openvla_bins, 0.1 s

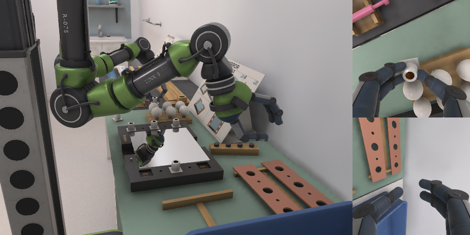R 207 22 662, 79 49 37, 54 -84 -1, 27, tips 0 -23 145, 12 22 147, -12 22 146. L -98 -90 1359, -3 93 37, 98 11 -19, 16, tips 0 17 145, 12 -17 147, -12 -16 146. Base. Camera 505, 3 -93 -37

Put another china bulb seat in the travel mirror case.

128 128 128 128 128 128 55 128 128 128 128 128 128 128 128 128 134 121 110 128 139 132 3 128 127 127 128 129 127 128 129 127 128 128 128
